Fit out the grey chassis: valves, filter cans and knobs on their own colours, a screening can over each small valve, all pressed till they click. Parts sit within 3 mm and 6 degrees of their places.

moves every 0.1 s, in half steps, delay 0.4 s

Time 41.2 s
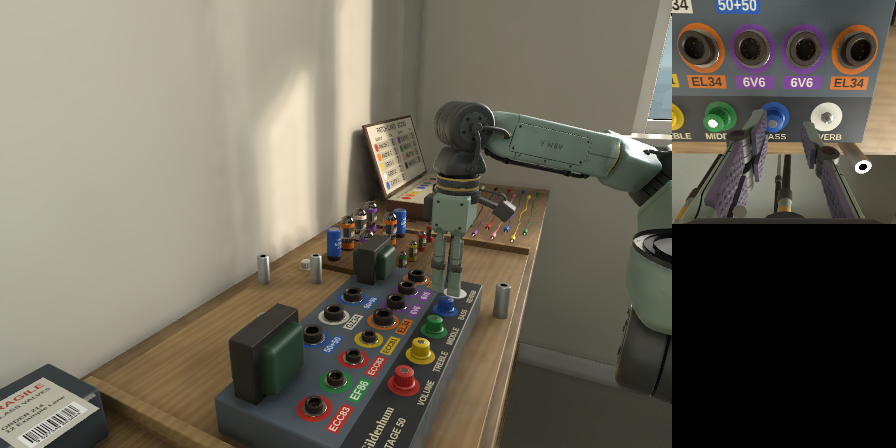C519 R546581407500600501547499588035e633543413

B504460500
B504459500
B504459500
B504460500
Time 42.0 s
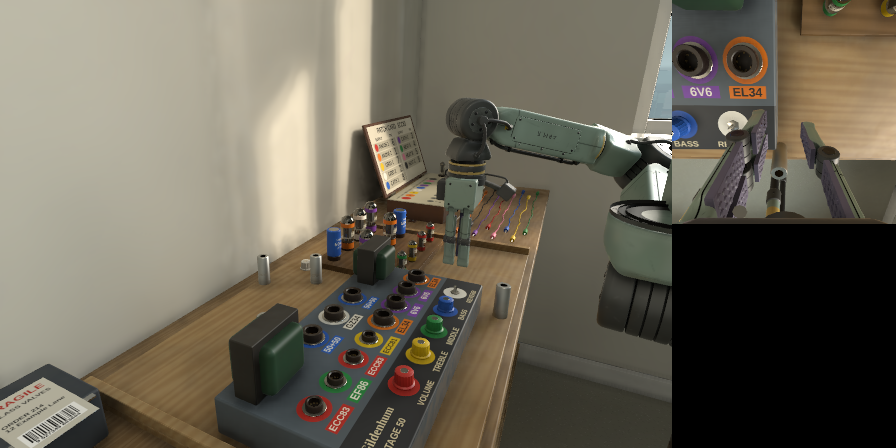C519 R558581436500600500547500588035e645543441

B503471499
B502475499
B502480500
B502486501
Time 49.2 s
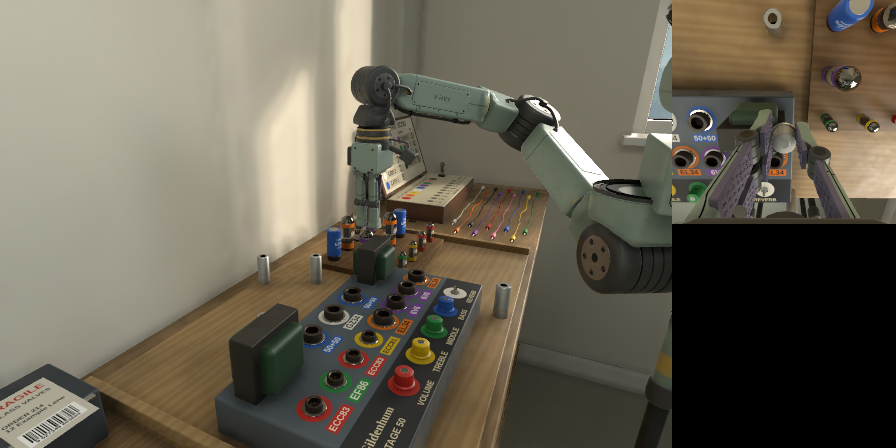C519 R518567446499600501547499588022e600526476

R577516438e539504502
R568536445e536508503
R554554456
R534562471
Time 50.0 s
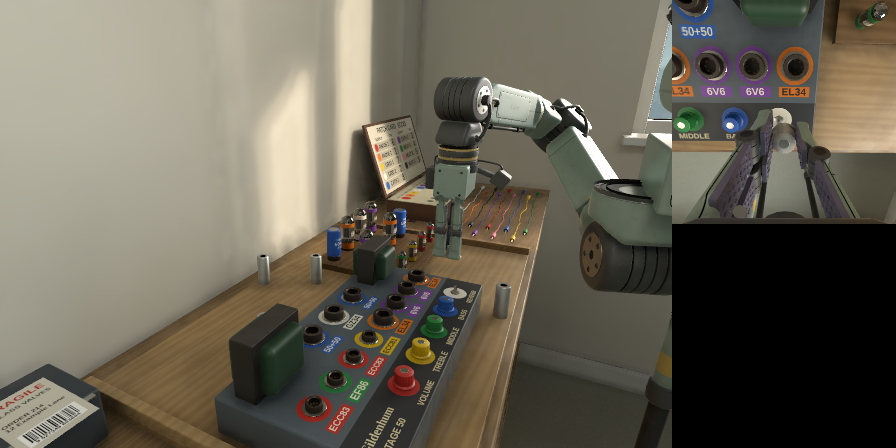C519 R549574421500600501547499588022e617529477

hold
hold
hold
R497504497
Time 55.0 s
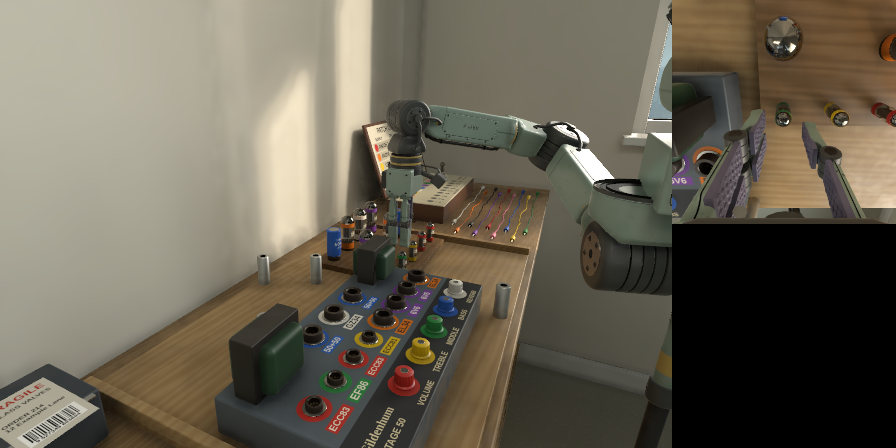C519 R534582462500600500547500588037e621540482

R500518500
R500506500
hold
R500500500499500502463
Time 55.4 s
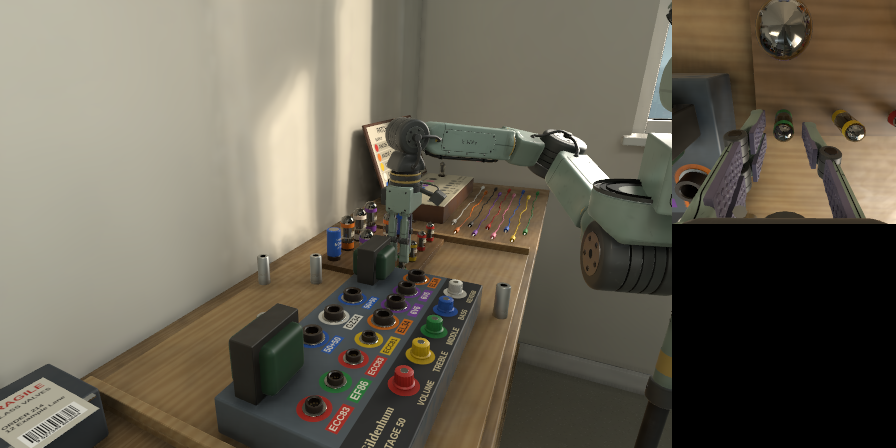C519 R535592462500600500547500588037e621545483

hold
hold
hold
hold
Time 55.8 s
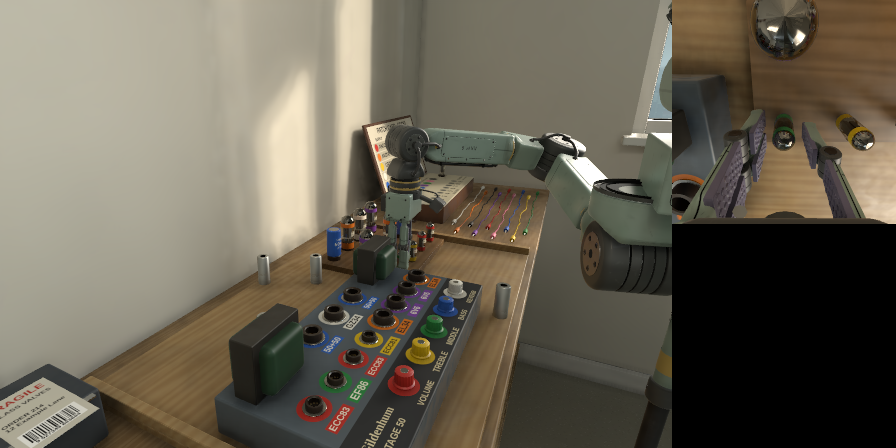C519 R535595462500600500547499588037e621546483

hold
hold
hold
R500498500
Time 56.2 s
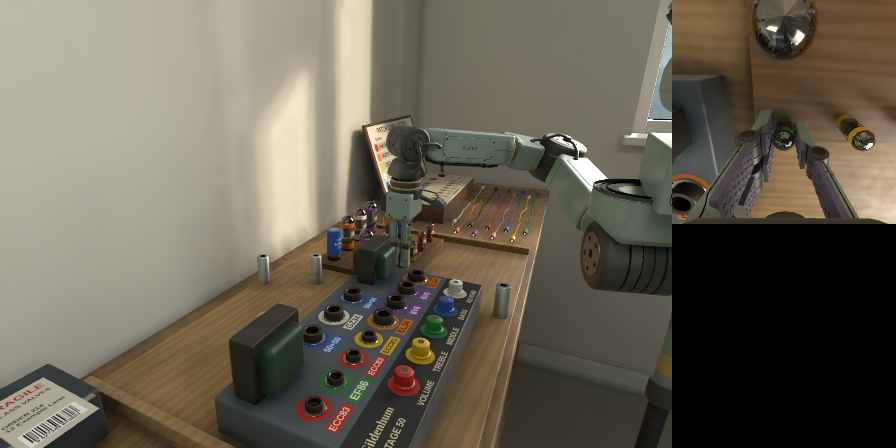C519 R535595462500600500547500588020e622546483

R500484500
R500466500
R500438500
R500414500e491452485
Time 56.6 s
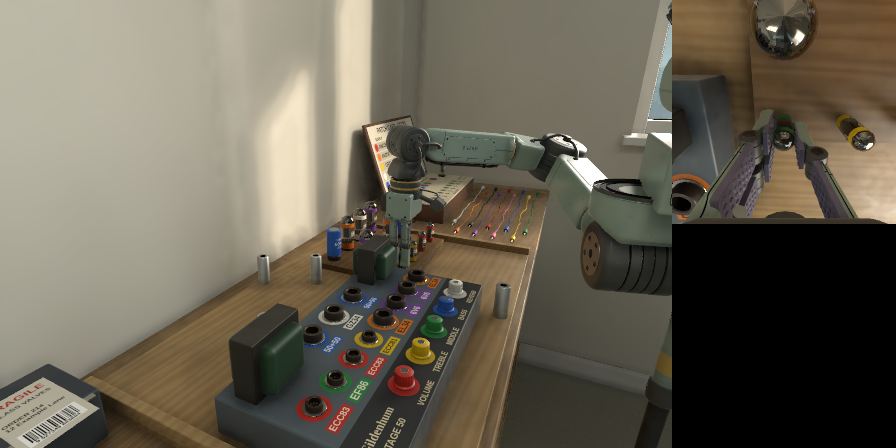C519 R535595462500600500547500588019e622546483

R497402492
R493402482
R485416459
R477434433
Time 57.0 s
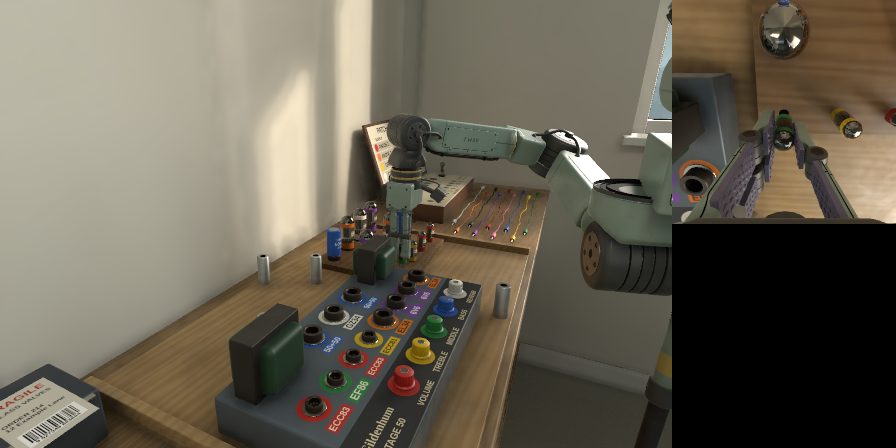C519 R535587462499600500547500588019e621543482

R469454412e446450479
R466476402e442456477
R465492400e429482487
R465502400e419500491
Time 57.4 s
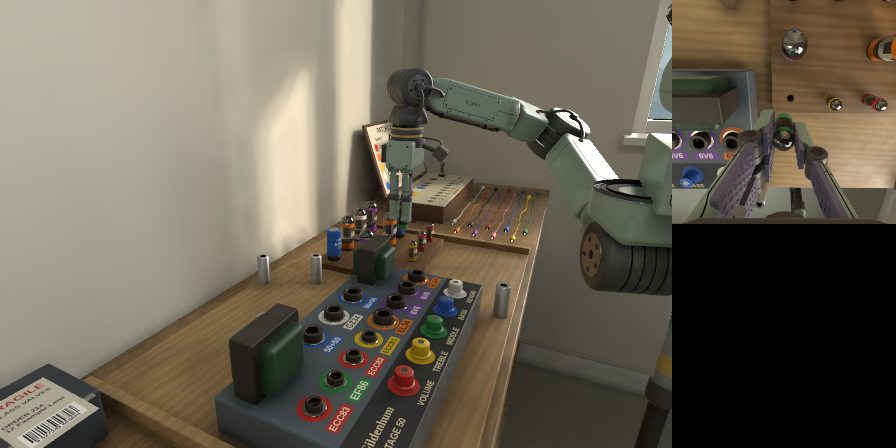C519 R533566458499600500547500588019e617532479

R464508397e417498486
R463508399e410506482
R464508397e406508476
R464510402498500499500e403514473
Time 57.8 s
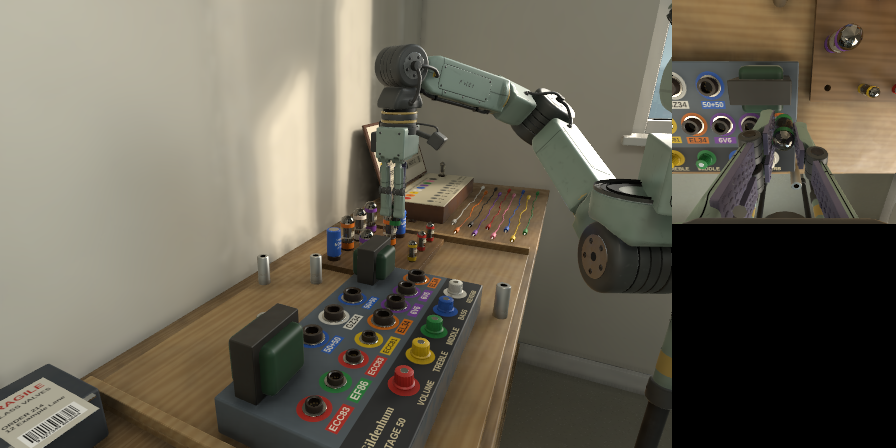C519 R526560437500600501547499588019e604523475

R463510399e406506461
R463510399e409506454
R464508397e408512447
R464510397e417504440
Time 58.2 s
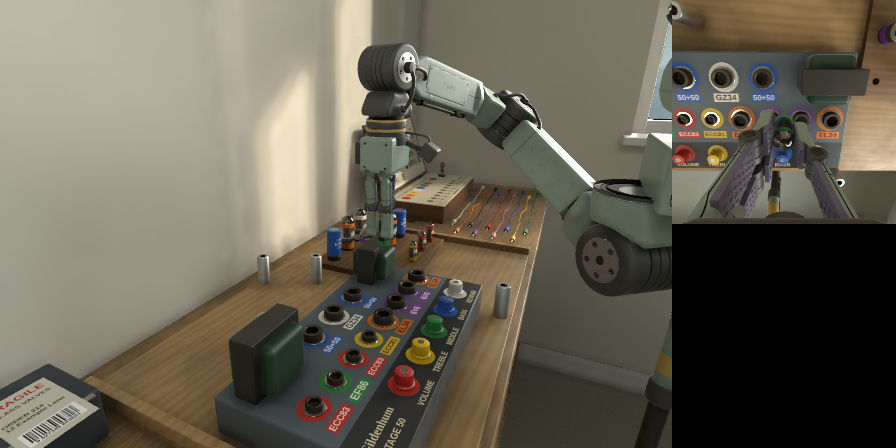C519 R518561414500600501547500588019e584524471

R465514400
R465514400e427508433
R465522404e424526434
R468532414e438524438
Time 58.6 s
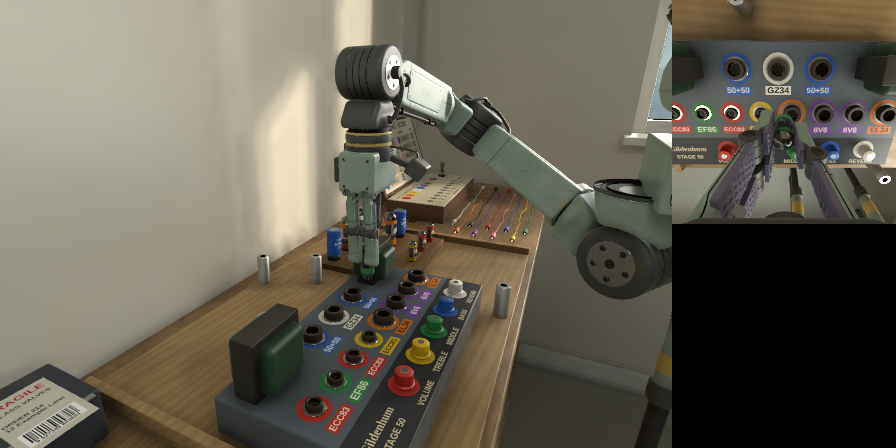C519 R509563391501600500547499588019e562526460

R479540438
R486544461
R493538486
R497528497
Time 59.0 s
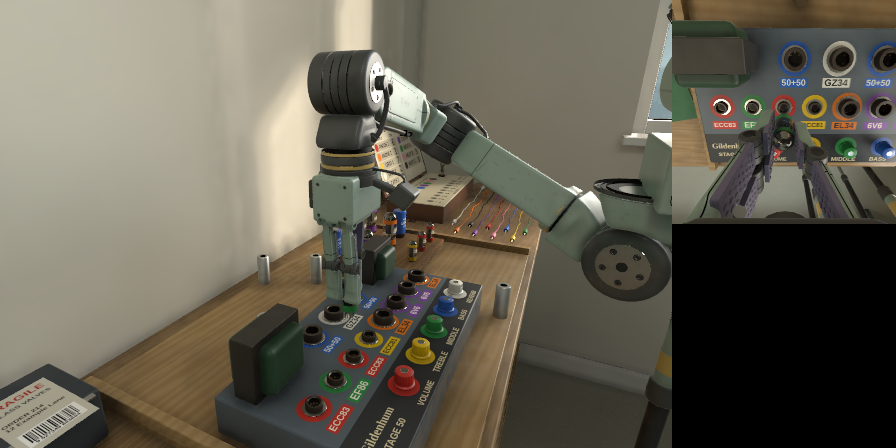C519 R502567369501600500547499588019e546528445

R499514502
hold
hold
hold
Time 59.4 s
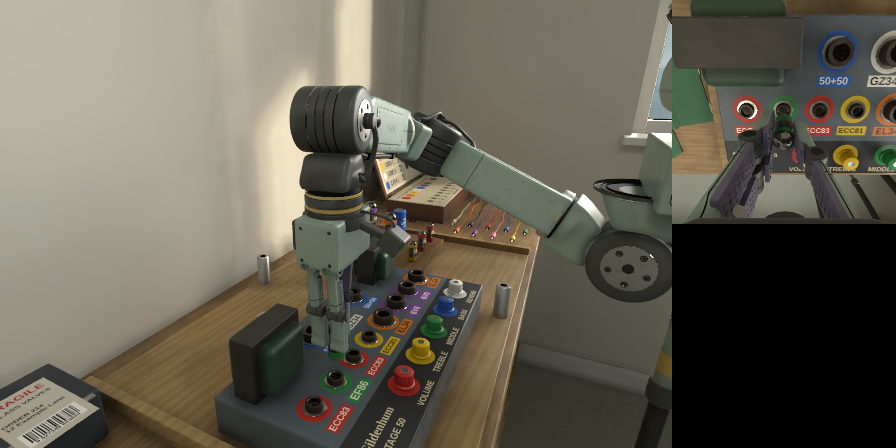C519 R498576360500600500547500588019e539531439

R500504500502500501500
R500510500503500503500
R498514499
R500516500
R500518500
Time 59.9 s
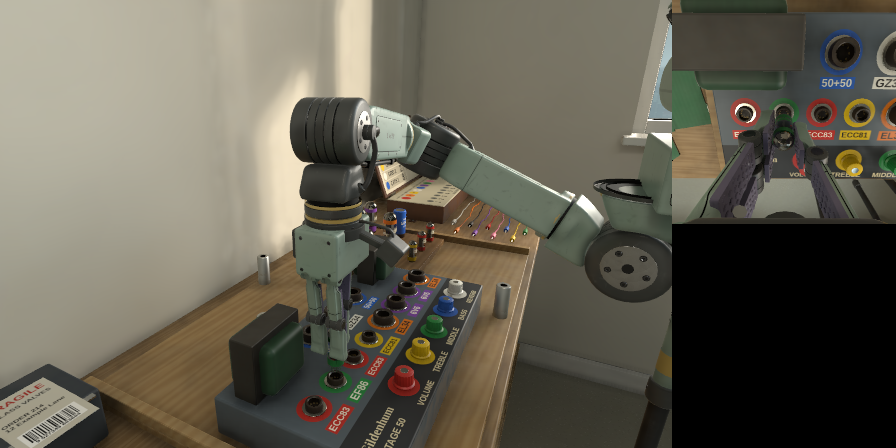C519 R498577360500600500547500588019e539532439

R499518502
R499518502
R499524502
R499526502
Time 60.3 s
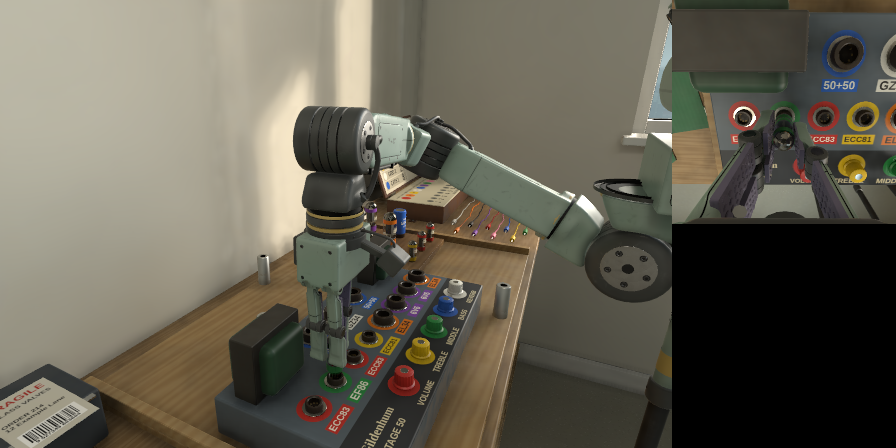C519 R498580360499600501547500588019e539533439

hold
hold
R500512500
R500500500
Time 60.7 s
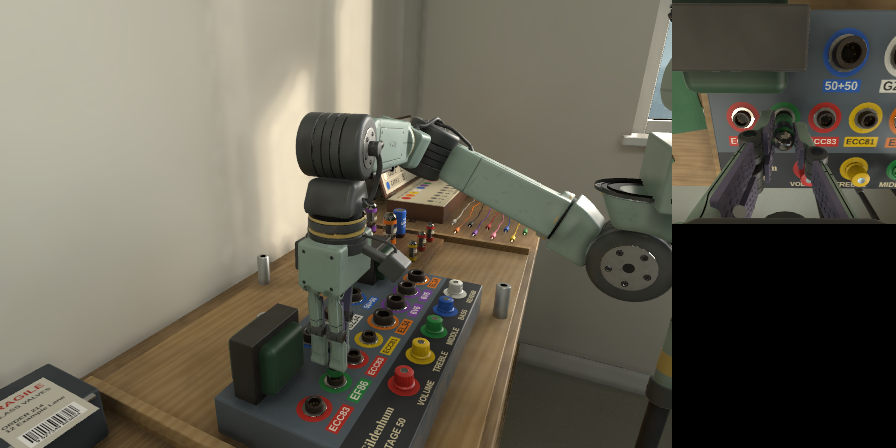C519 R498581360498600501547500588019e539533440

R500498500
R500498500500500500511
hold
hold
hold
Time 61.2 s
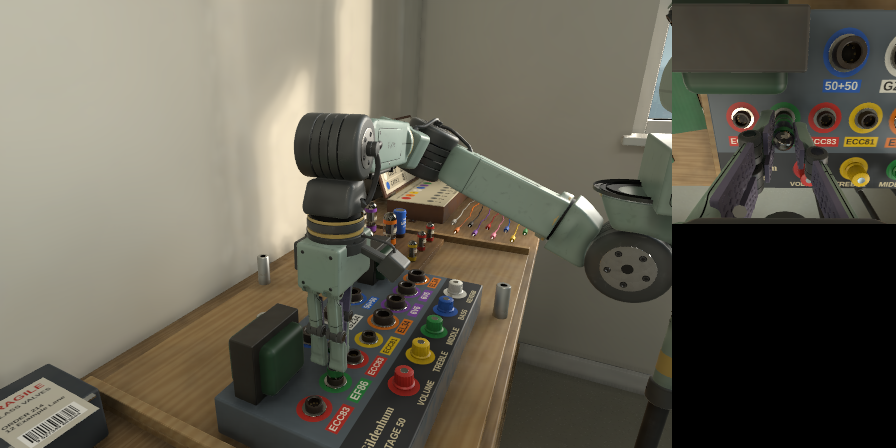C519 R498581360499600501547500588019e539533440

R500498500
R500484500
R499466502
R501440503
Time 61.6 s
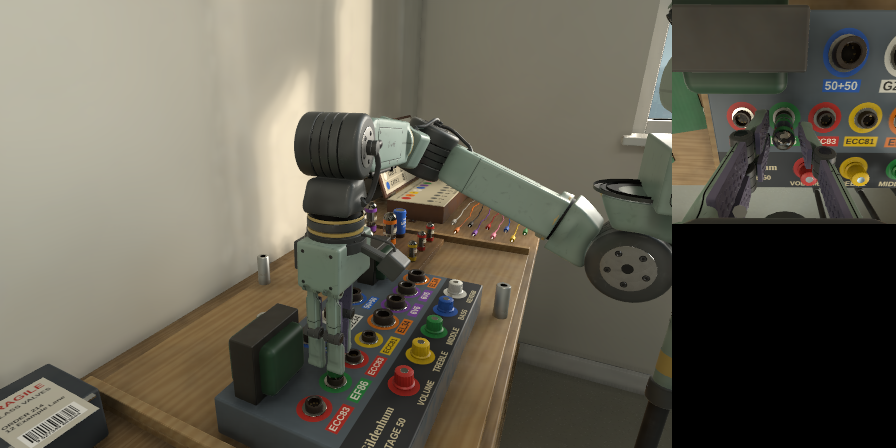C519 R498581360499600500547500588030e539533440

R505422509500500500507
R512426532
R521446557
R530470581501502498500
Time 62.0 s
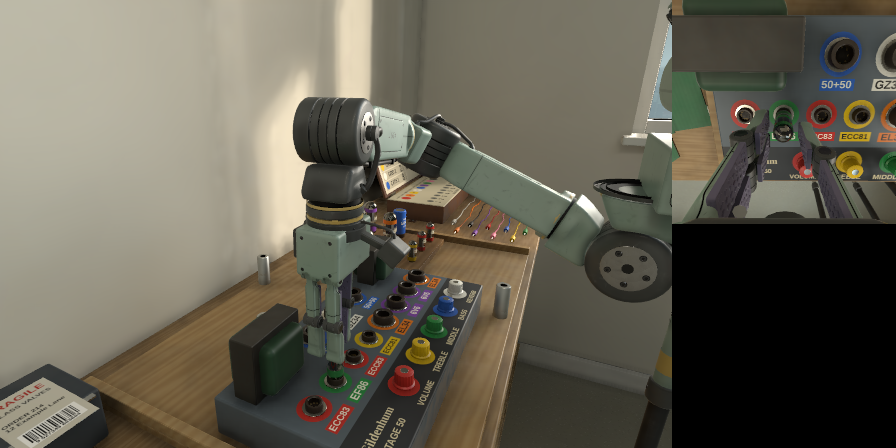C519 R498576360499600501547500588030e539532439

R537488595501504498500
R540500603
R540508603501502498500
R539510605501504498500
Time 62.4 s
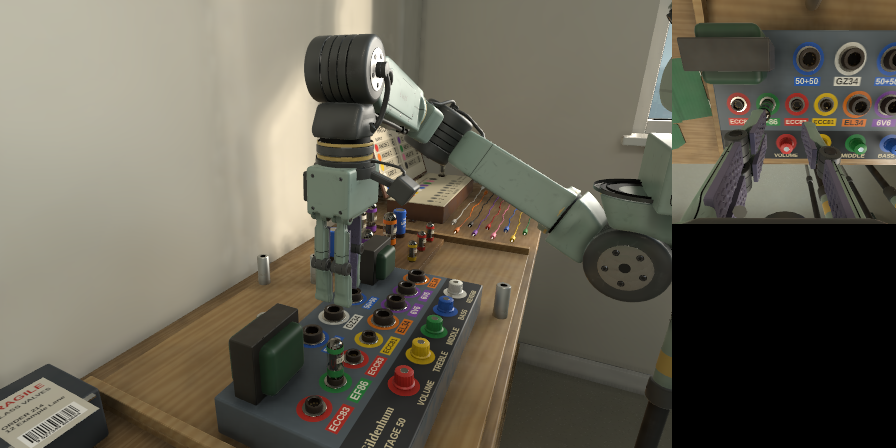C519 R502562369498600500547501588037e545526442

R541510605e577524569
R542510603501502498500e584522563
R540510603501504498500e598504551
R540510603e600506546
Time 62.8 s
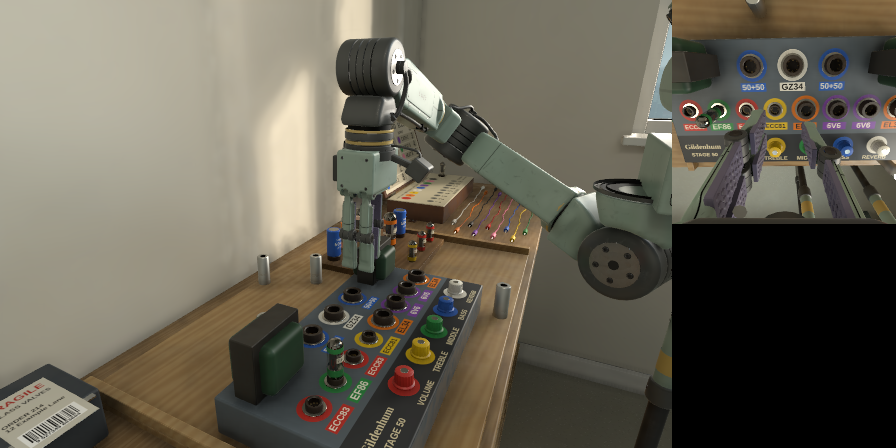C519 R510562391499600500550500587037e558530459

R542510603501502498500e601504538
R539510605500504500500e603504530
R538510602e601498518
R540510603503502499500e597498512
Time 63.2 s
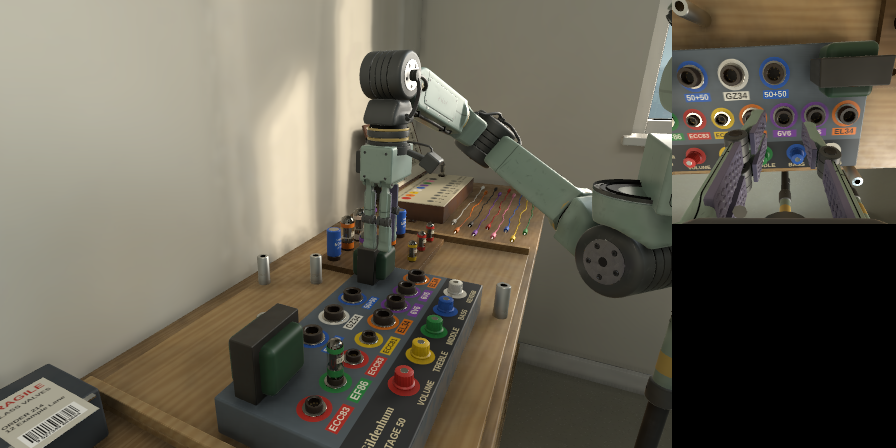C519 R519564414499600500552500585037e577534473

R541508601503502499500e586506507
R539508600501504498500e583498499
R539510600e576500496
R539508600500504500500e571498492
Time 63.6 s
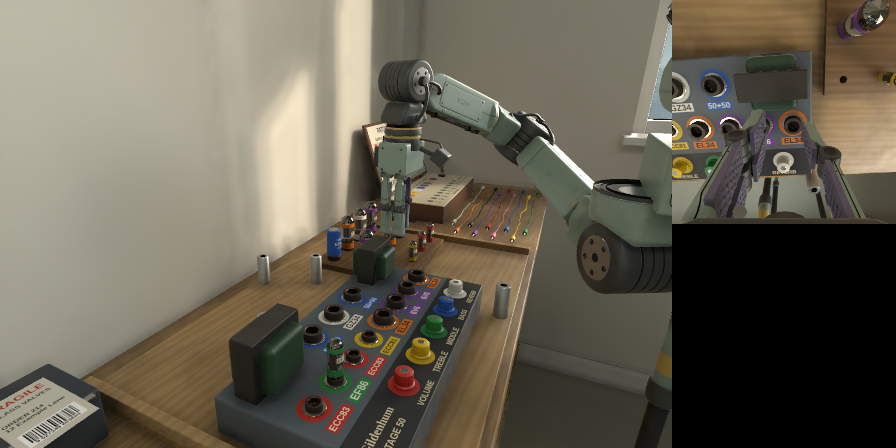C519 R529566437499600500553501585037e600535480

R538510602e564496489
R538508602503502499500e553506493
R540512603503504499500e542520499
R537520595e538522499
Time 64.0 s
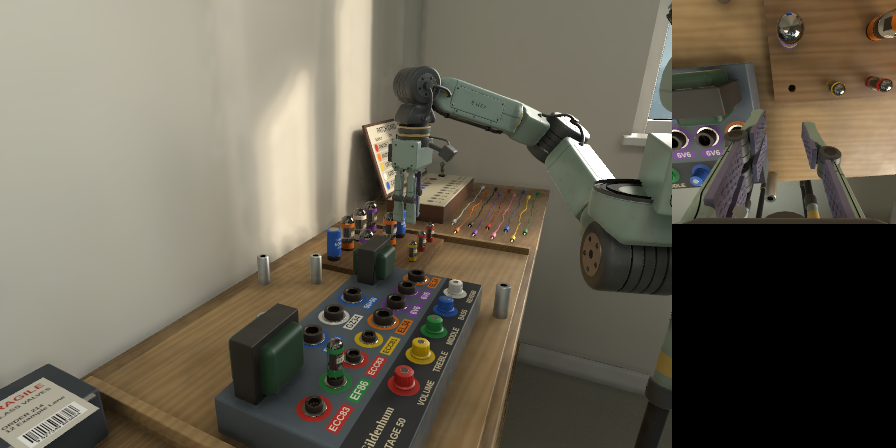C519 R538568459500600500555500583037e619535480

R533530589500502500500e537500490
R524540565e528498490
R514546537
R506542516
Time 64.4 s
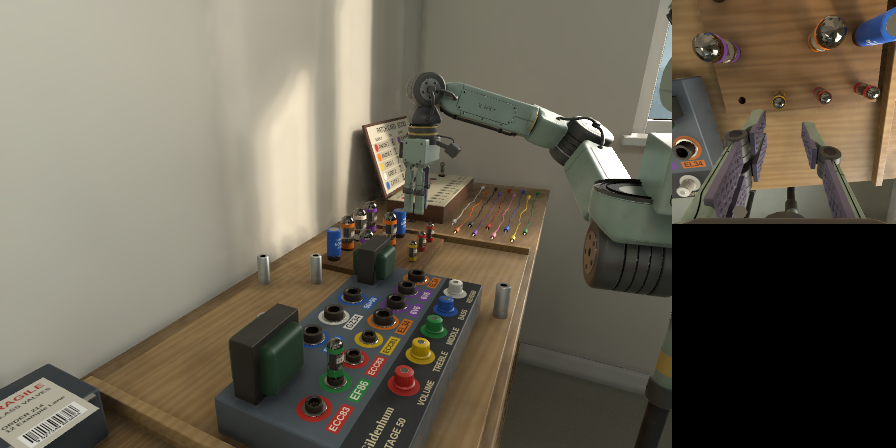C519 R547570481500600500557500582037e631537479

R500532504
R500516500
hold
hold
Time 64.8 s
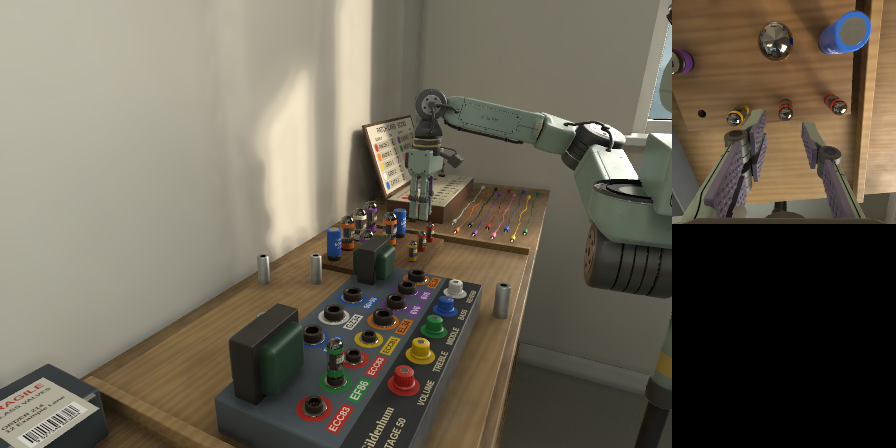C519 R551579494500600499558501582037e637540478

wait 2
R499520497
R501542498500502500500
R502550501
R500548500500500500500
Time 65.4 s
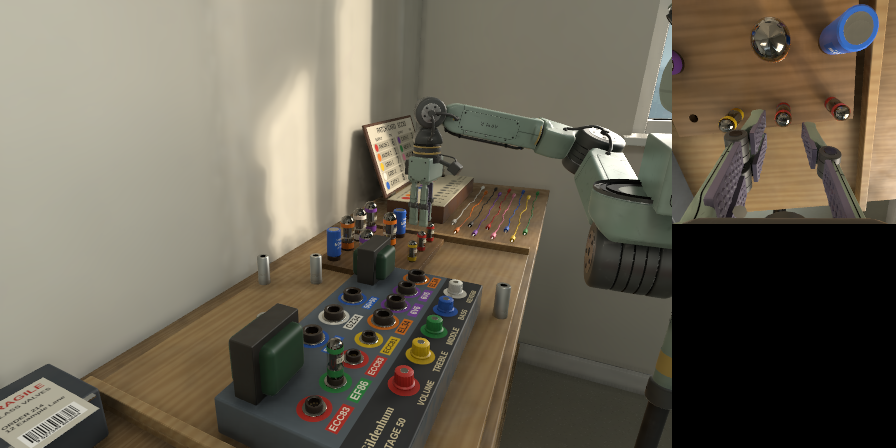C519 R552582494500600500558500582037e638542478

R498534499
R500518500
hold
R500502500
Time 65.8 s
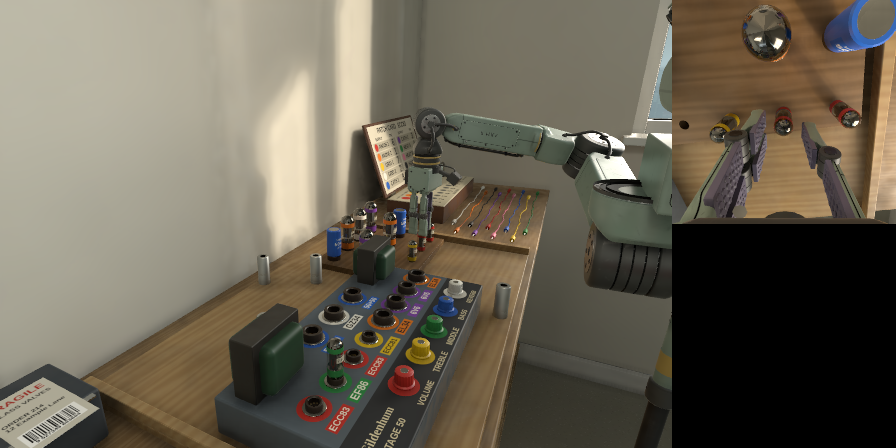C519 R552590494500600500559500581037e639545479

R500500500500500500464
hold
hold
hold
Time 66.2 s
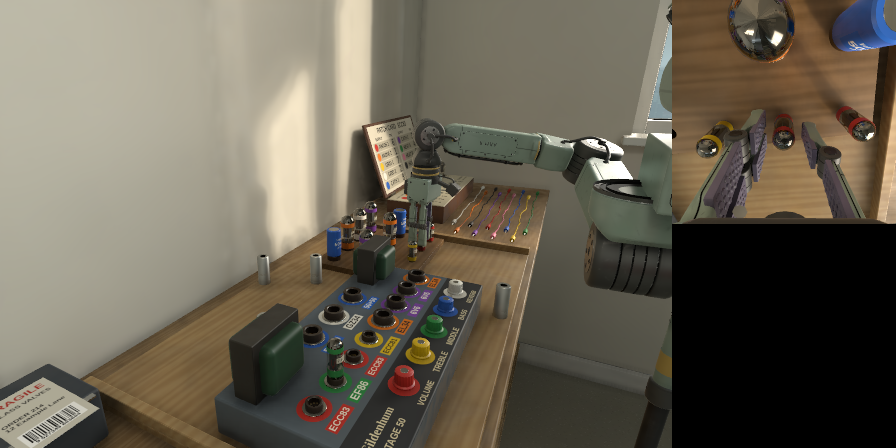C519 R552595494500600500558500581037e640548479

hold
hold
hold
hold
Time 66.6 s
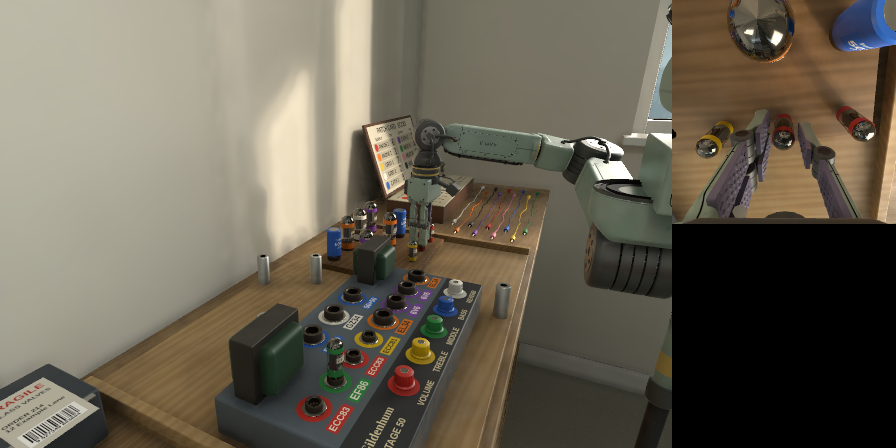C519 R552595494500600500558500581025e640548479

R500498500
R500484500
R500464500
R499436497
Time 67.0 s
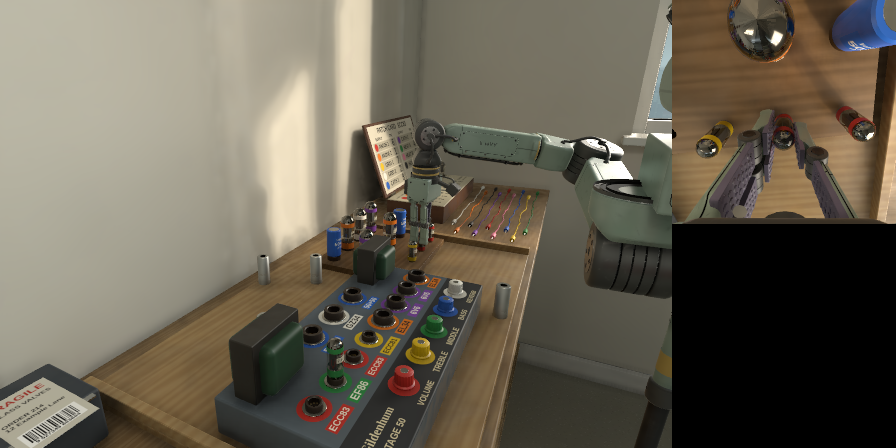C519 R552595494500600500558500581019e640548479

R498416490
R489406471
R480412452
R471432431e470448489
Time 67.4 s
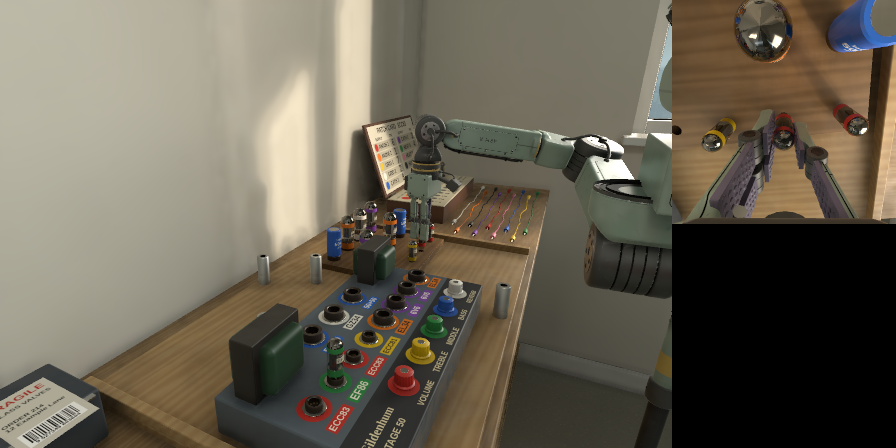C519 R552591494500600500558500581019e639546479

R465450415e470454489
R461464404e465462491
R460478402e458474497
R460486402e444496508
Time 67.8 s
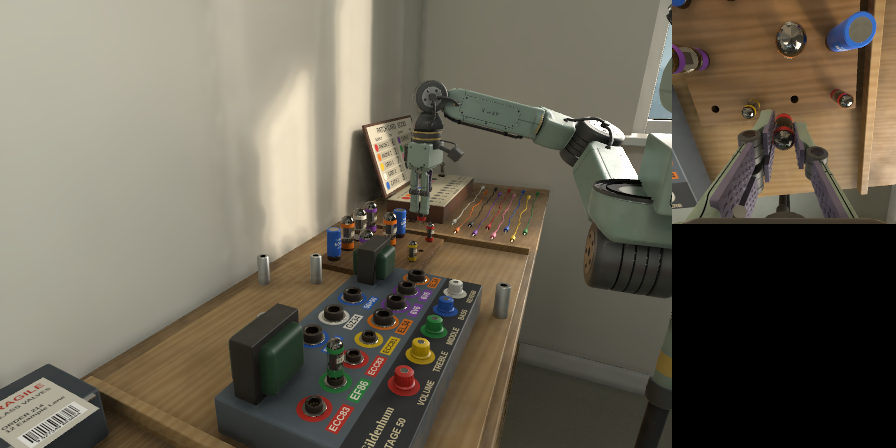C519 R549571488500600500558500581019e635536477

R459490399e438496508
R458492401
R459490399
R459490399e423492497
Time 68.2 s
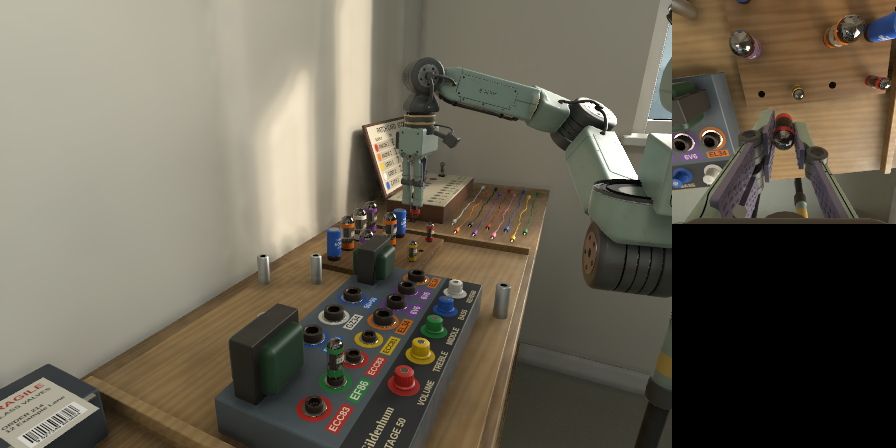C519 R541563468500600501558499581019e627527475

R458492401e417494494
R458494401e413494488
R461492400e410496482
R459490399e400502478
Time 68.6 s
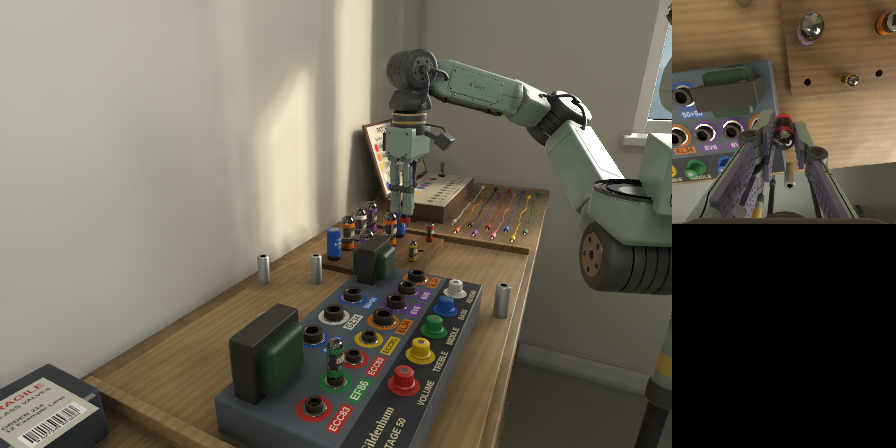C519 R532561445500600501558499581019e613524475

R460492402e402502470
R459492399e399504462
R458492401e403502453
R458490401e411494444
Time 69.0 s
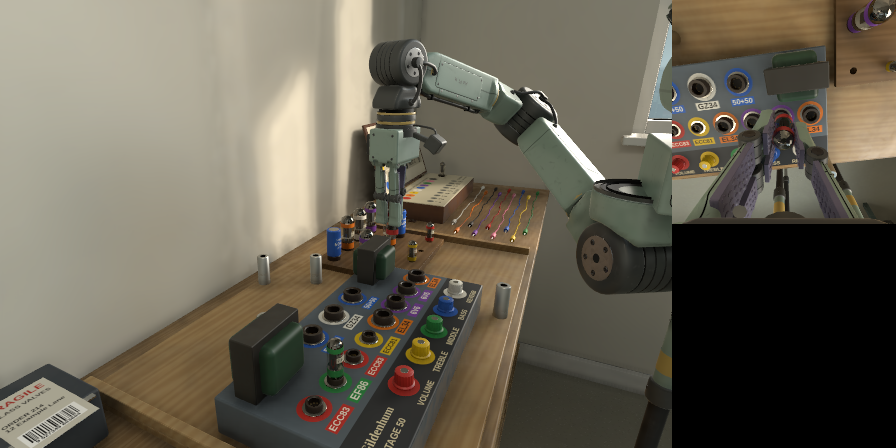C519 R523559423500600500558500581019e594522473

R459490399e409504438
R459490399e416502433
R457494398
R460496402
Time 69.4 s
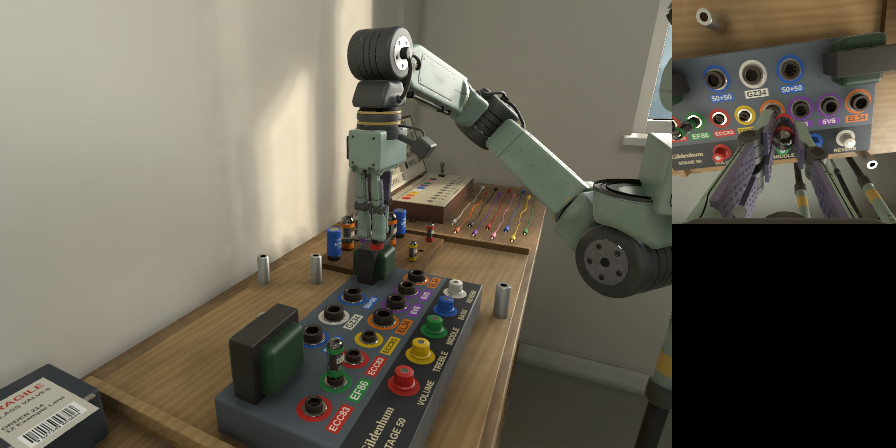C519 R513557401500600500558499581019e572523464

R459500399e429512419
R459514404e431524422
R459532408
R468552423
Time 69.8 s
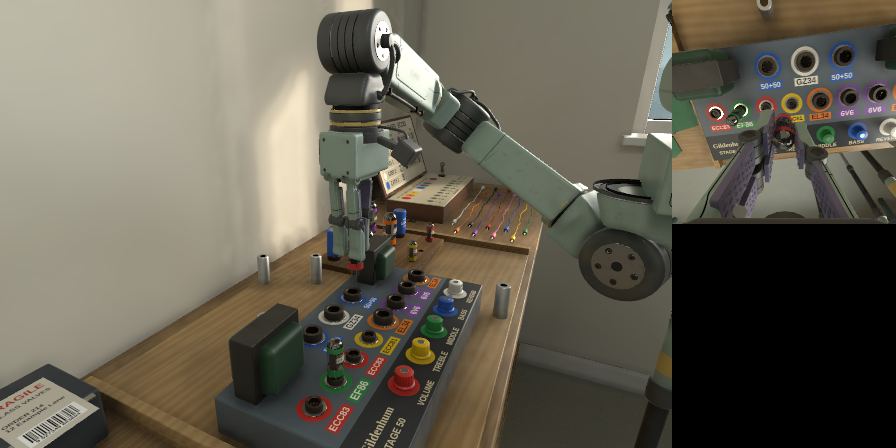C519 R504555379501600500558499581019e553522449

R476570444
R485574469
R494568489
R498552499
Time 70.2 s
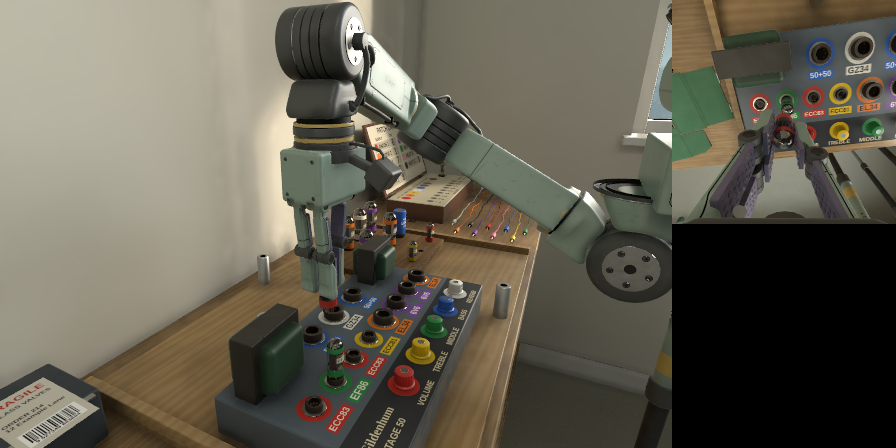C519 R495558357501600500558499581019e539524431

R499532502
R499516502
hold
hold
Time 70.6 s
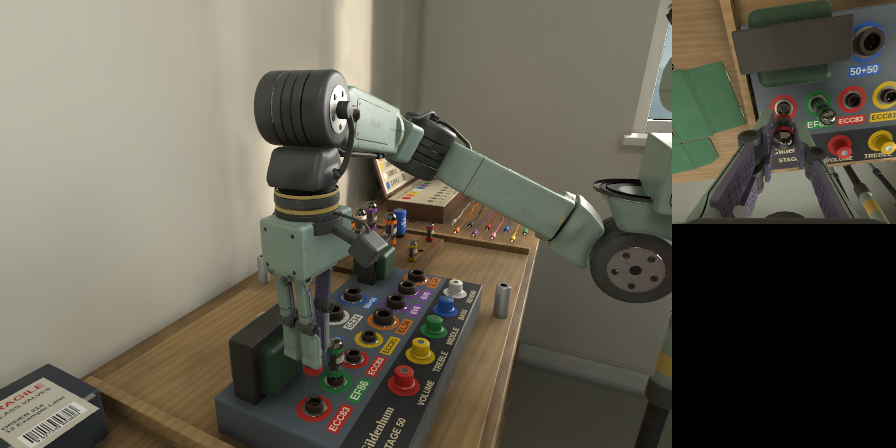C519 R492573348500600500558500581019e534531426

hold
R502504501502500501500
R502510501
R501514498
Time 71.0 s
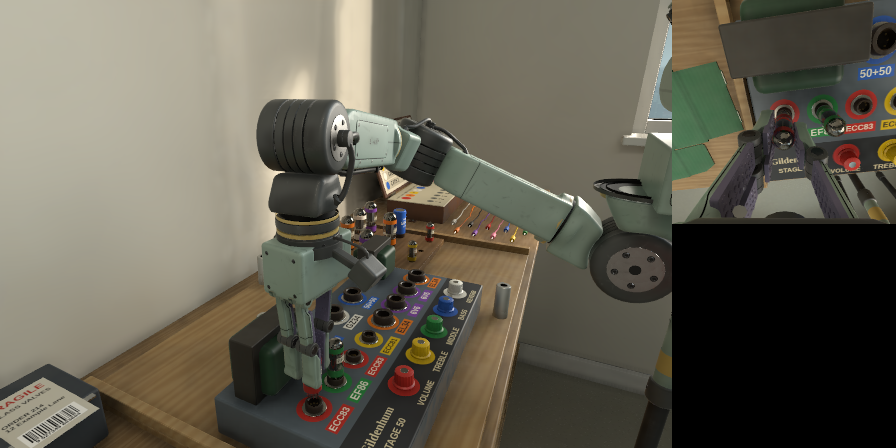C519 R492577348500600500558500581019e533533427

R500516500
R500518500
R500518500
R500520500
R500526500
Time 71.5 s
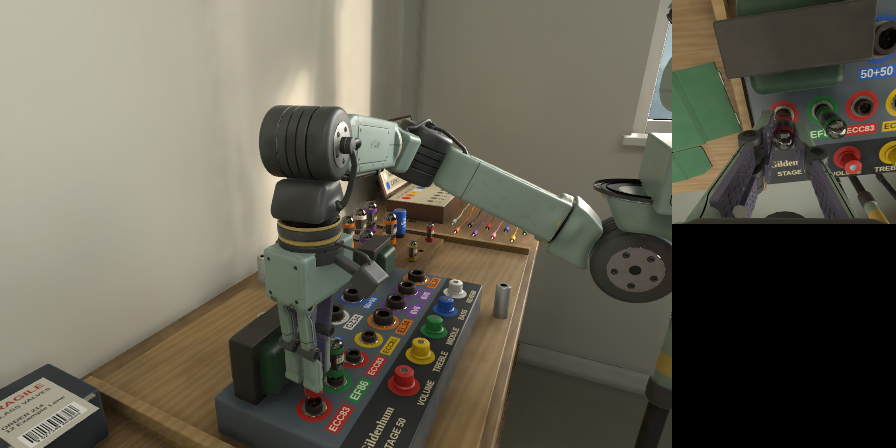C519 R492579348499600501558500581019e533533428

R500528500
hold
hold
R499512502
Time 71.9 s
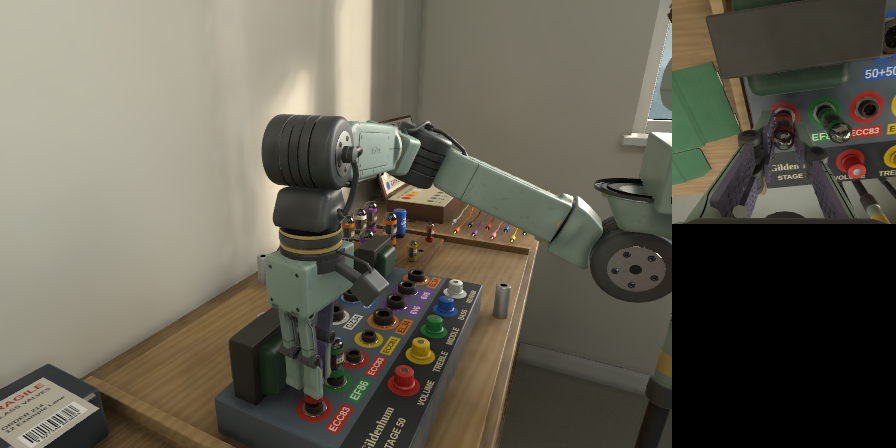C519 R492581348499600500558500581019e533534428

R499500502
R500498500503500499500
R500498500503500499510
hold
hold
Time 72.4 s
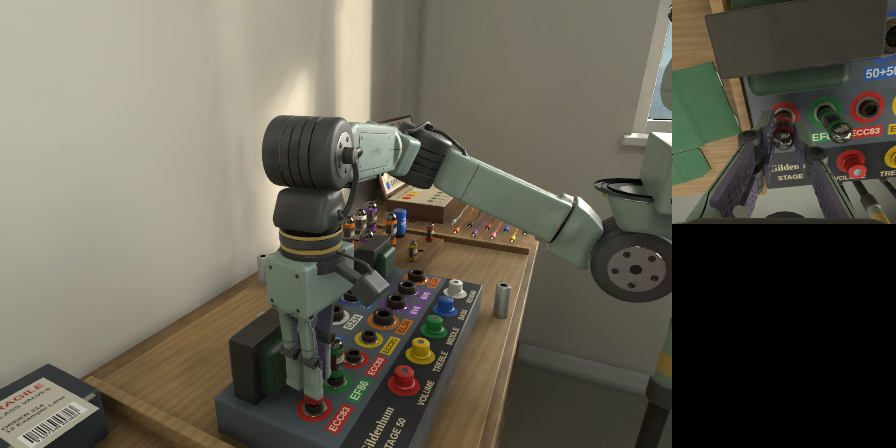C519 R492581348499600500559500581019e533534428

hold
R500498500
R500484500
R500466500
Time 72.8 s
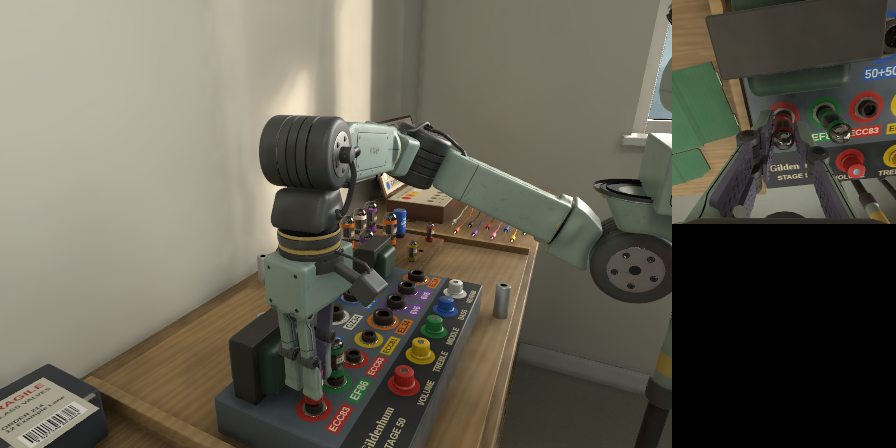C519 R492581348500600501558499581024e533534428

R501442503
R503426508500500500507
R512428527
R521442551
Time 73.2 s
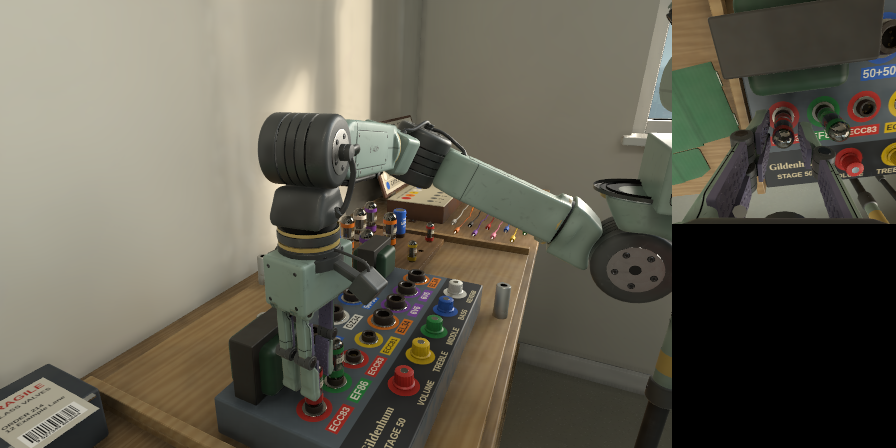C519 R492580348500600501558499581029e533533427

R531466575500502500500
R537484590
R540498598500502500500
R540506598501502498500
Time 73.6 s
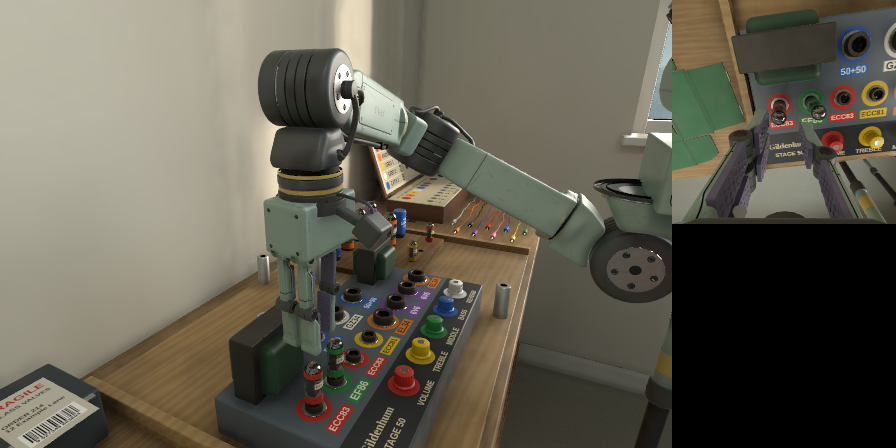C519 R493565351500600501558499581034e536527427

R541508601501502498500
R540508598501502498500
R542510599501504498500
R542510599
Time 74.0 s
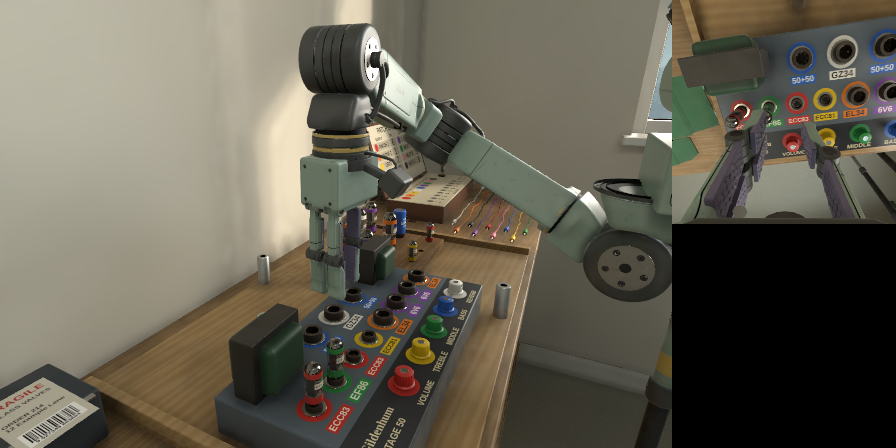C519 R501560370499600501560500580036e546526444

R541508601501502498500e579520563
R541508601501502498500e598500556
R540508598e596500546
R542508599501502498500e600502541
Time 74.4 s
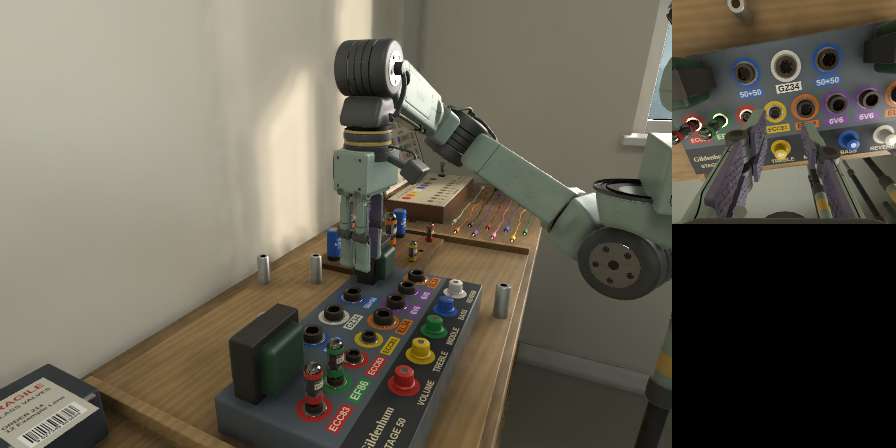C519 R510562392499600501561500579036e559531461

R541508601e603502534
R540506598500502500500e601498522
R540508598500504500500e598498515
R542508599e591506511
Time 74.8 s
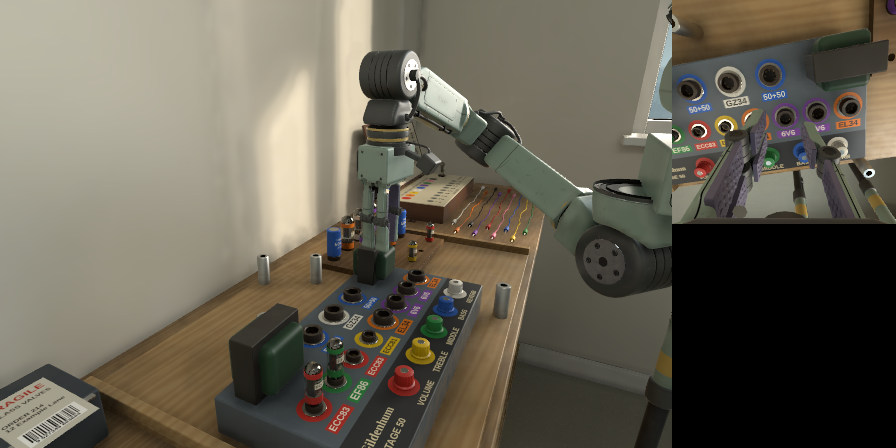C519 R519564413499600501562500578036e579533474

R541508601501502498500e589498502
R541508601501502498500e581502498
R540506598e574500495
R540506598502502501500e572496490
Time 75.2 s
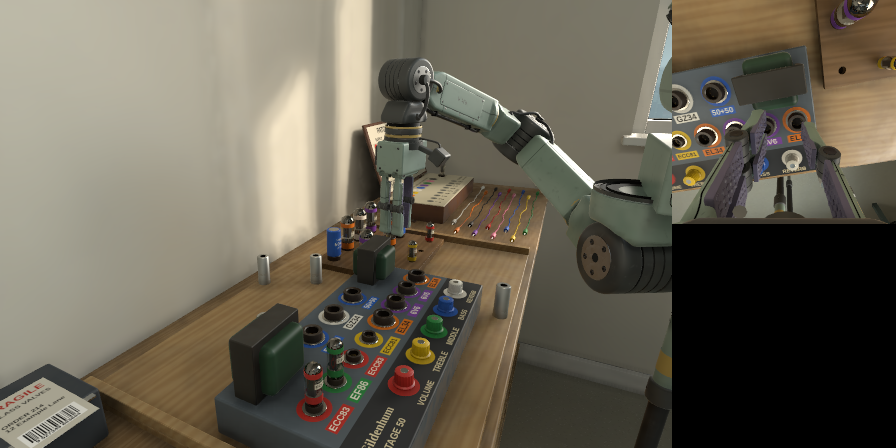C519 R529565435499600500564500577036e602534480

R541506596502504501500e558506493
R541508596e552504490
R541508601501502498500e548490484
R541506601503504499500e540498489
